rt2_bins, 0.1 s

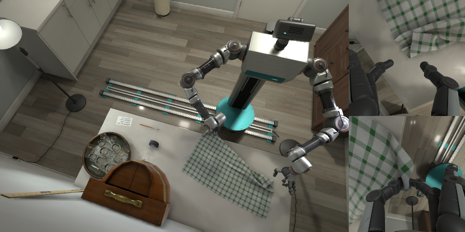R 509 -224 818, 4 0 -100, -94 -34 -4, 0, tips 0 -13 143, 23 85 143, 0 4 141, -23 87 141. L 743 273 893, 29 -8 -95, -58 -81 -11, 55, tips 0 37 145, 23 -99 132, 0 -36 147, -23 -98 133. Base. Camera 1069 -324 2272, -37 -15 -92, -31 95 -3

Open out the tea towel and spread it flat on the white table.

0 128 128 128 128 128 128 255 128 128 128 128 128 128 128 128 128 128 128 128 128 125 127 132 130 115 141 128 128 128 128 128 128 128 128 128 128 128 128 128 128 128
